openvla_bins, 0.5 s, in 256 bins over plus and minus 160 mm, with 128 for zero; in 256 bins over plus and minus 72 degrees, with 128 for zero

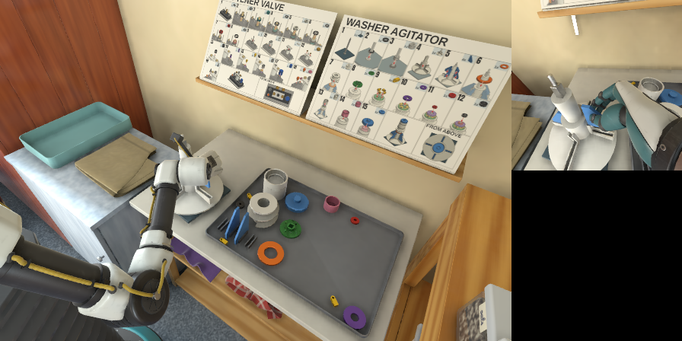R -189 -15 943, -50 24 83, 68 -49 55, 2, tips 15 39 124, 24 55 125, 6 56 125, -10 43 56, -22 42 51. Base. Camera 820, 3 -73 -68

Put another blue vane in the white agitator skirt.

126 153 153 127 126 127 0 128 128 128 128 128 128 128 128 128 128 128 128 128 128 128 128 128 128
